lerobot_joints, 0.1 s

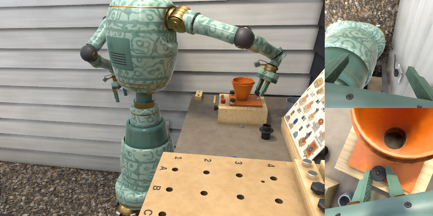R joints 40 75 -56 72 128 -109 51, 305 -558 860, -38 18 -91, 41 91 2, 27. L joints -57 -10 16 129 39 -77 113, 44 266 728, 6 -10 -99, 91 40 1, 110. Torso joints 364. Base. Camera -1070 -1155 1395, 67 63 -39, 68 -74 -4
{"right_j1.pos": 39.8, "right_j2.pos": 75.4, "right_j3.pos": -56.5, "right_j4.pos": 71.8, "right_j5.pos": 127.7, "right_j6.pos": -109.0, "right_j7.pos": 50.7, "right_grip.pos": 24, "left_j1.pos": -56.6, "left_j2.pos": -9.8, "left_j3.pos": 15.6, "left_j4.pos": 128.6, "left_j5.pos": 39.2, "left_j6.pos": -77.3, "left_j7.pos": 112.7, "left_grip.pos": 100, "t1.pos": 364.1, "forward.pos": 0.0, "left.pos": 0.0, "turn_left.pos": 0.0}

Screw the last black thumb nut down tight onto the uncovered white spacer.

{"right_j1.pos": 39.5, "right_j2.pos": 75.0, "right_j3.pos": -56.5, "right_j4.pos": 71.3, "right_j5.pos": 127.2, "right_j6.pos": -108.4, "right_j7.pos": 50.2, "right_grip.pos": 15, "left_j1.pos": -56.5, "left_j2.pos": -9.8, "left_j3.pos": 15.6, "left_j4.pos": 128.6, "left_j5.pos": 39.2, "left_j6.pos": -77.3, "left_j7.pos": 112.7, "left_grip.pos": 100, "t1.pos": 364.1, "forward.pos": 0.0, "left.pos": 0.0, "turn_left.pos": 0.0}
